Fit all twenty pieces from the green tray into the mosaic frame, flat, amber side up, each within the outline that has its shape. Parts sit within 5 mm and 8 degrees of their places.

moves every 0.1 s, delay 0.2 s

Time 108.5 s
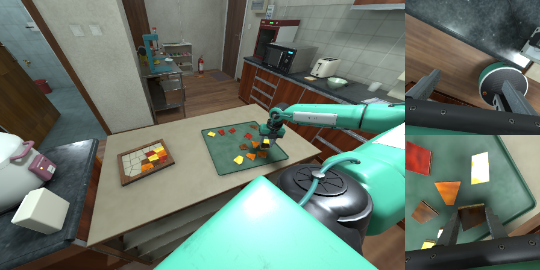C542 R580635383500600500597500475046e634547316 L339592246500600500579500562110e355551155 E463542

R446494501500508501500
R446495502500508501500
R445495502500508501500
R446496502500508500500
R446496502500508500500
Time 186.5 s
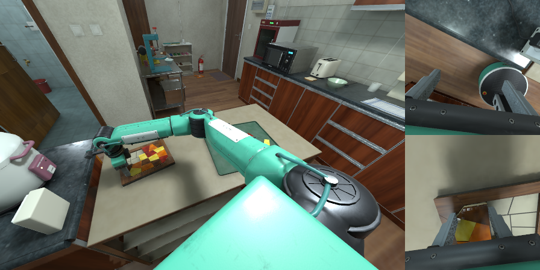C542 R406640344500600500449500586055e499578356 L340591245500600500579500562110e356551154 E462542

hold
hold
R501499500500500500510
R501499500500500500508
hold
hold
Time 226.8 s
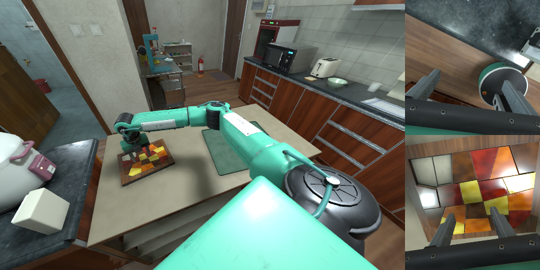C543 R427634359500600501581500558062e521574366 L340592245500600500579500562110e356551154 E462542

R557497512500492499500
R557498513500492499500
R557498512500493499500
R557498512499493500500
R556498512499493500500
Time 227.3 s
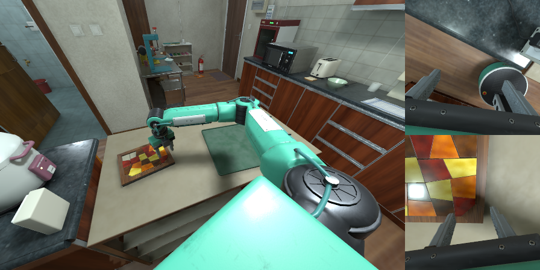C543 R456632366500600501573500569062e550572370 L340592245500600500579500562110e356551154 E463542

R557498512500493499500
R556499511500493499500e550489490
R556499512500493500500
R556499512500493500500
R556499511500493499500
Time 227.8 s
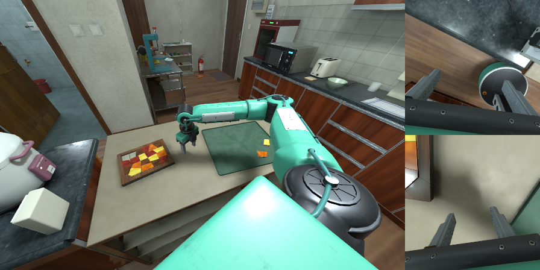C543 R486631373500600500563500578062e579567365 L340591245500600500579500562110e356551154 E462542

R555499511500493499500
R555499512500493500500
R555500512500493500500
R555500512500493499500
R555500512500493499500
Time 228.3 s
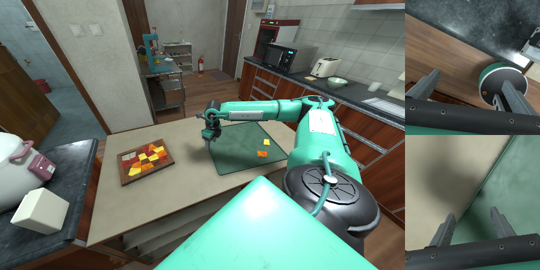C542 R515631380499600500552500585062e604563352 L340591246500600500579500562110e356551154 E463542

R555500511499493500500
R556500511499493500500
R556501512500494499500
R555501512500494499500
R554501511500493500500
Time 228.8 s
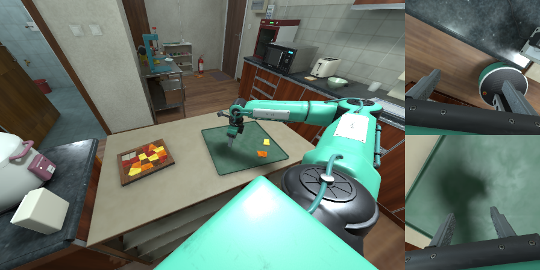C542 R545632387500600500541500591062e621557337 L340591246500600500579500562110e355551154 E463542

R555502512500493500500
R555502512500493500500
R555502511500493499500
R554504511500493499500e511496483
R553505511501493500500e509498485
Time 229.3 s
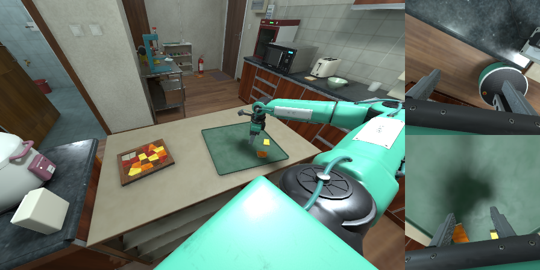C542 R574633394500600499529501596062e630552324 L339591246500600500579500562110e355551154 E463542

R546506510501494500500e505498491
R536507507500495500500e503499495
R522509503
R509508501
R502506499
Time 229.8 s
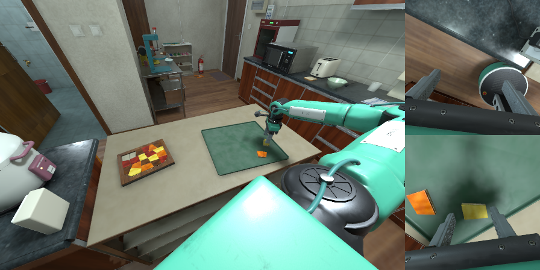C542 R595638399499600500519500598062e633552319 L339592246500600500579500562110e355551154 E463542

hold
hold
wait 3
R499499499
R498499499
hold
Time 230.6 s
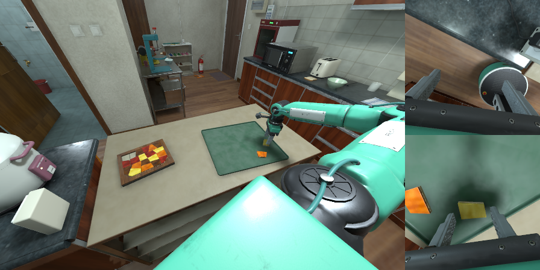C542 R596640399500600500519500598062e633552320 L339592246500600500579500562110e355551154 E463542

hold
hold
R501502499
R501505499
R500508499
R500510498
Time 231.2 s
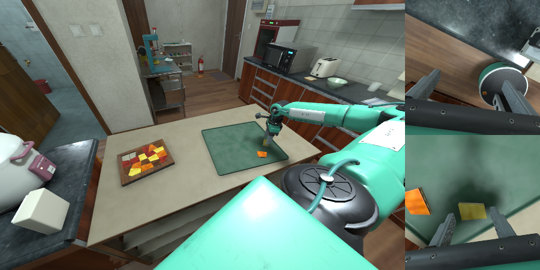C542 R595641399500600500519500598062e633552320 L339592246500600500579500562110e355551154 E463542

R500508498
R500505499
hold
hold
hold
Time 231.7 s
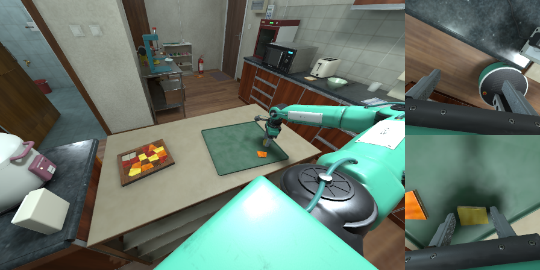C542 R595645399500600500519500598062e632552321 L339592246500600500579500562110e355551154 E463542

R500499499500500500460
R501499499500500500460
R501499499500500500460
R500499499500500500490
R500499499500500500490
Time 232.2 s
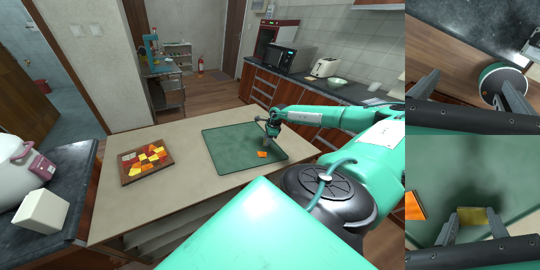C542 R595645399500600500519500598049e632552321 L339592246500600500579500562110e355551154 E463542

R500499499500500500490
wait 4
R500491499
R497483499
R482479496501506500500
R464480494501513500500
R451484492500517500500
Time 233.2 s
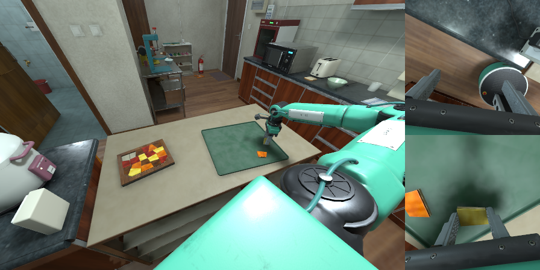C542 R592640398500600500522500597049e632552320 L339592246500600500579500562110e355551154 E463542

R446489492500519500500
R445492492500520500500
R446493491500519500500
R446494491500519500500
R446494491500520501500
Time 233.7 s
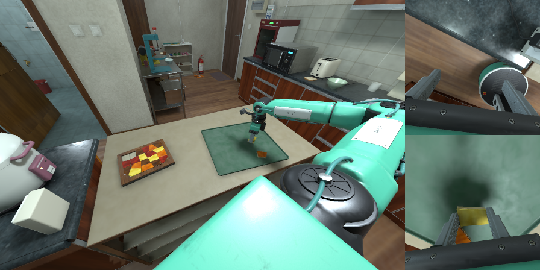C542 R564634394500600500554500584049e627554329 L339592246500600500579500562110e355551154 E463542

R446495491500520501500
R445495492500519500500
R445496492500519500500
R446496491501520501500e468508530
R446497491501520501500
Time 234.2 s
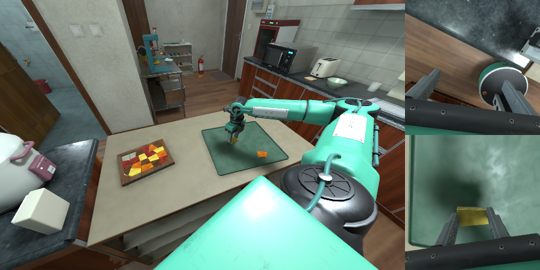C542 R535632390501600499580500560049e614560344 L339592246500600500579500562110e355551154 E462542

R446496492500519501500
R446497491500519500500
R446497492500519500500
R446498492500519501500
R446498491500520501500
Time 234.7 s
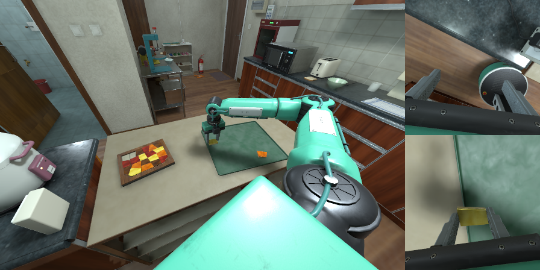C542 R506630385500600500596500528049e594564358 L340591246500600500579500562110e356551154 E462542

R447498491501520500500e451505520
R446498492501519500500
R446498492500519501500
R446499492500519501500
R447499492500519501500
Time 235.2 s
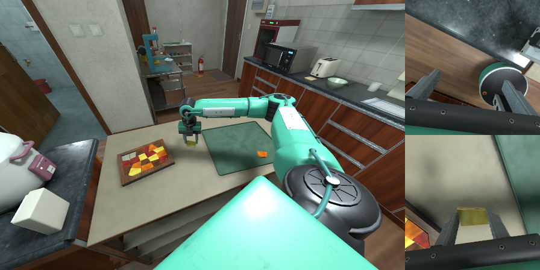C542 R476629381500600500600500492049e569568367 L340591245500600500579500562110e356551154 E462542

R446499492501520501500
R447499492501520500500
R446500491500519500500e443501500
R446501492500519501500e444502496
R447501492501519501500e445503493
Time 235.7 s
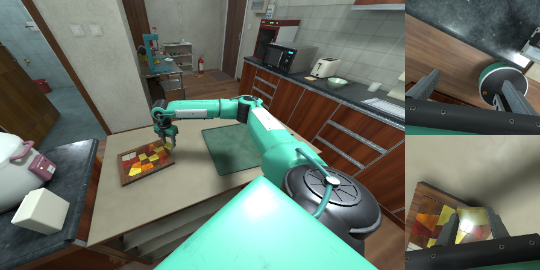C543 R447629376501600500590499457049e540570370 L340591245500600500579500562110e356551154 E462542

R448501492501519501500
R447502492500519501500
R447503493500519501500
R449505492501518501500
R456507493501516501500
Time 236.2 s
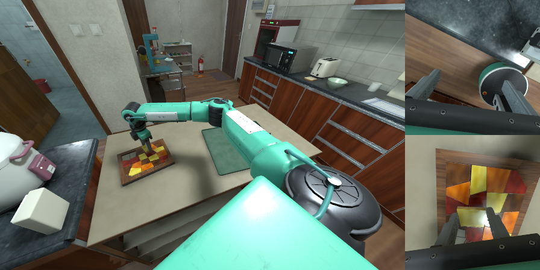C543 R418631372500600499569499428049e511572363 L340591245500600500579500562110e356551154 E462542

R465509495500513501500
R480510498500508501500
R493510500
R501506501
R502502500500500500500
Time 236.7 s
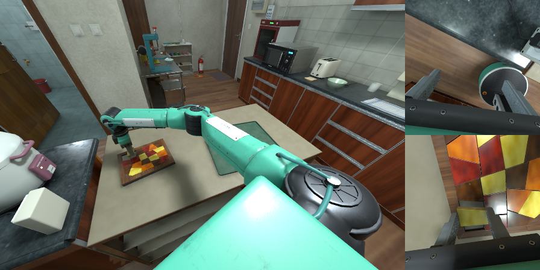C542 R402636369500600500554500416049e495574355 L340591245500600500579500562110e356551154 E463542

R502499499
hold
hold
R502500500
R502502500
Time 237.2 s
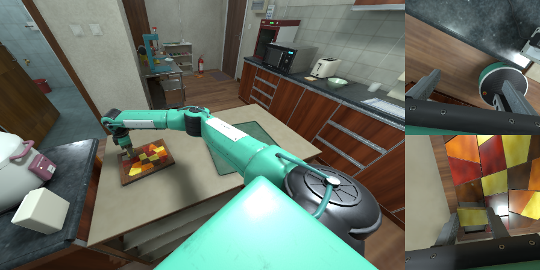C542 R402636369500600500553500416049e495574354 L340591245500600500579500562110e356551154 E463542

R502504499
R501505499
R502505500
R504504501
R504503501
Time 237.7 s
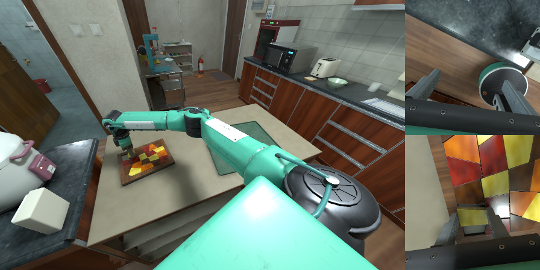C542 R402639369500600500554500416049e495576354 L340591245500600500579500562110e356551154 E462542

hold
R501500500
hold
hold
hold
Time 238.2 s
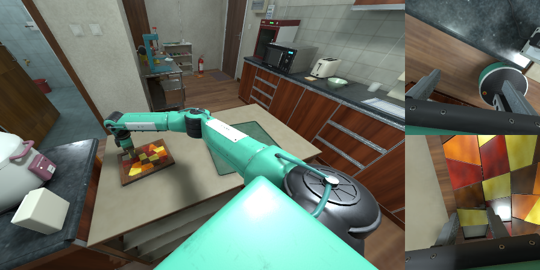C542 R403640370500600500554500416049e495576354 L340591245500600500579500562110e356551154 E463542

hold
hold
R503499500
R504499500
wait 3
R501499499500500500510
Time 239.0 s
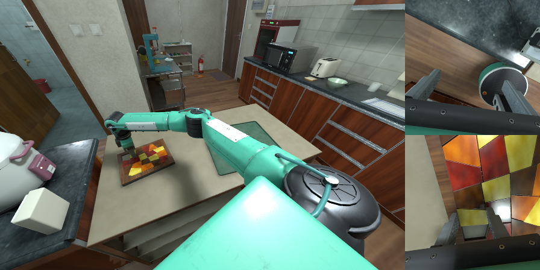C542 R403640370500600500553500416049e496576355 L340591245500600500579500562110e356551154 E462542

R501499499500500500508
hold
hold
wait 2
R504492500
R508485500500498500500
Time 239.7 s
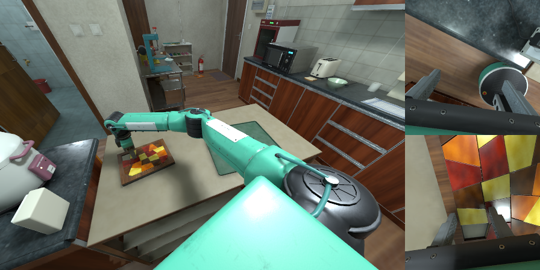C542 R403640370500600500553500416057e496576355 L340591245500600500579500562110e356551154 E463542

R524484501500491500500
R540488500500485500500
R550491501500482500500
R552493501500480500500
R552495501499480500500
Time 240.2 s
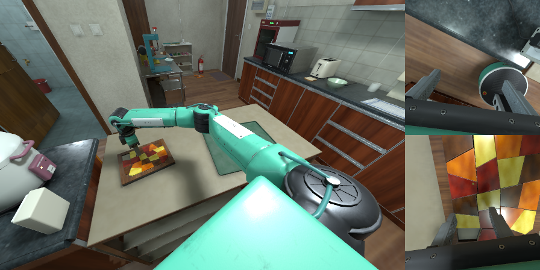C542 R415634370500600500566500425057e511574363 L340591245500600500579500562110e356551154 E463542

R552496500499480500500
R552497500500480499500
R552497500500480499500
R552498501499480499500
R553498501499480500500
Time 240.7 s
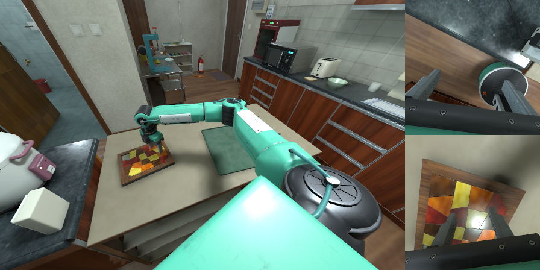C543 R442632370500600501588500453057e538572369 L340591245500600500579500562110e356551154 E463542

R553498501500480500500
R553498500500480500500
R552499500500480499500
R551499501500480499500
R551499501499481499500e545491489
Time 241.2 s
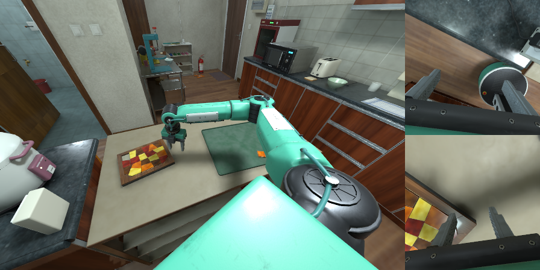C543 R469631371499600500599501489057e565570368 L340591245500600500579500562110e356551154 E463542

R551499500499481499500e546491486
R551499500500480500500e546492483
R551500500500480500500e544491481
R551499501500481500500
R551499501500481499500
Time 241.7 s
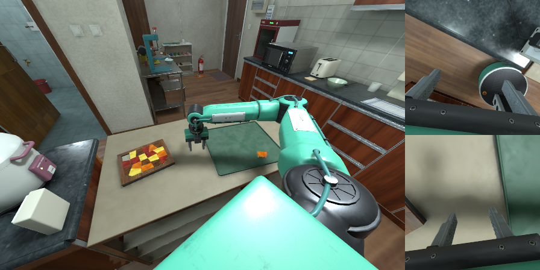C542 R496632372500600500597500526057e591565360 L340592245500600500579500562110e356551154 E463542

R551500500500480499500
R551500500499480500500
R551500500499481500500
R551501500500480499500
R551501500500480499500
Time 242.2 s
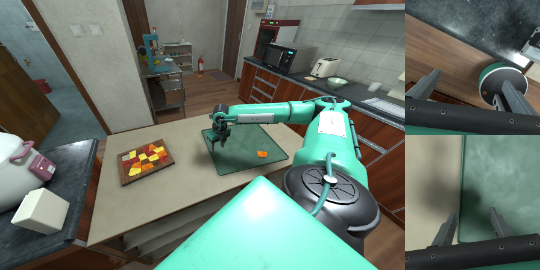C542 R523632373499600500581501558057e613560345 L340591246500600500579500562110e355551154 E463542

R551501500500480500500
R550501501500480500500
R551502500500480499500
R550502500500481499500
R550503500500481500500e519491467
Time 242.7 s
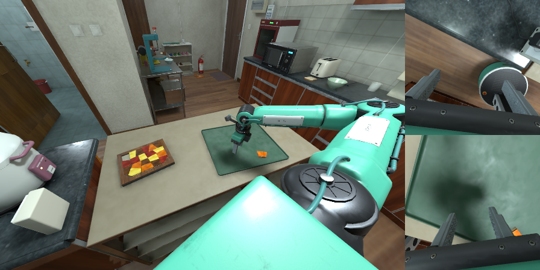C542 R550633374500600500554500584057e629553326 L339591246500600500579500562110e355551154 E463542

R550504501500480500500e516493469
R549504501500481500500e512492473
R543506500500483500500e509492478
R535508499500486500500e506495484
R521509499500492499500
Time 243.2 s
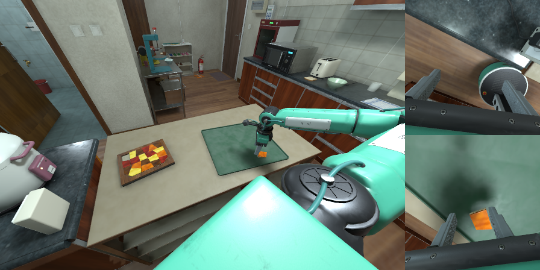C542 R576636375500600500522500598057e637549310 L339592246500600500579500562110e355551155 E463542

R509508499500497499500
R502505500
hold
hold
hold
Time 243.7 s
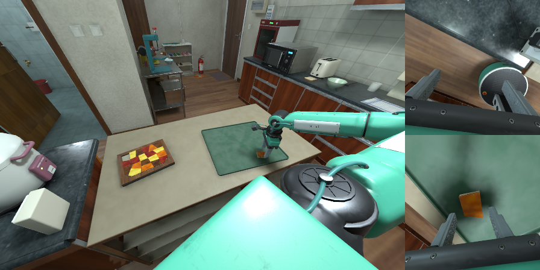C542 R584640375500600500512500599057e638548308 L339592246500600500579500562110e355551155 E463542

hold
hold
R499500499
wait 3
R500502499500500500493
R500506499
R500509499
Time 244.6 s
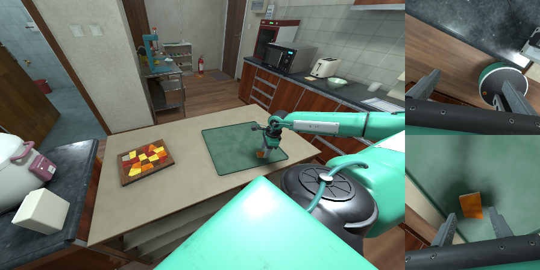C542 R584640375500600500512500599057e638548309 L339592246500600500579500562110e355551155 E463542

R501510499
R501508499
R500505499
hold
hold
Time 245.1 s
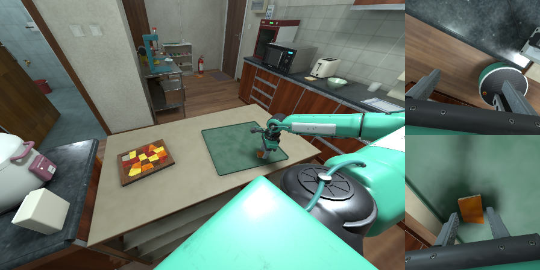C542 R584645375501600500512500599050e637548311 L339592246500600500579500562110e355551155 E463542

hold
R501499499500500501460
R501499499500500501460
R500499499500500500462
hold
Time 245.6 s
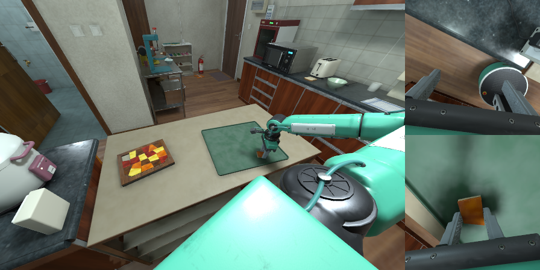C542 R584645375500600500512500599037e637548311 L339592246500600500579500562110e355551155 E463542

hold
hold
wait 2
R501492500
R498484499
R483480498500502500500
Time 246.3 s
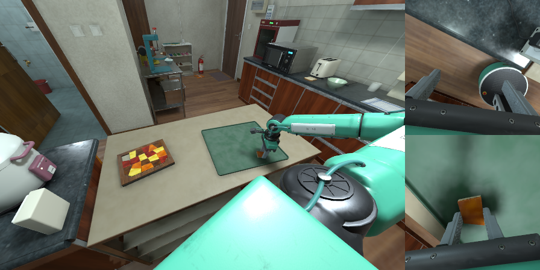C542 R584644375500600500512500599037e637548310 L339592246500600500579500562110e355551154 E463542

R466480497500505500500
R454484498500507500500e491511522
R449489497500507500500e487513528
R447492496500507500500
R447493496500508500500
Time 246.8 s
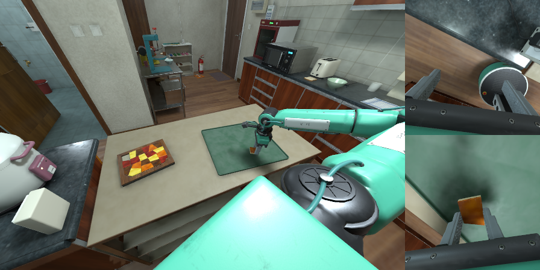C542 R565635374500600500520500598037e634551318 L339591246500600500579500562110e355551155 E463542

R447493497501508501500
R446494496501508501500
R447495496500508500500
R447496497500507500500
R447496497500507501500e462510538
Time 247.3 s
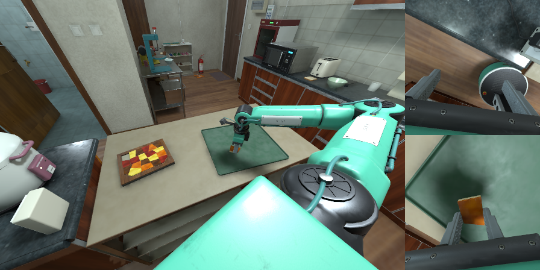C542 R536632372500600500535500594037e621557337 L339591246500600500579500562110e355551155 E462542

R447496497500508501500
R447496497500508501500
R447497496500508500500
R446497496501508500500
R447497497501507501500
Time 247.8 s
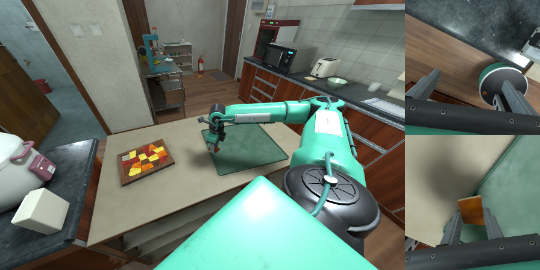C542 R508631370500600499548500588037e599563355 L340591246500600500579500562110e355551154 E463542

R447497497500507501500e450506523
R447498497500508501500e446503521
R447498496500508500500e445504518
R447498497500508500500e445506514
R447498497501508501500e446507510
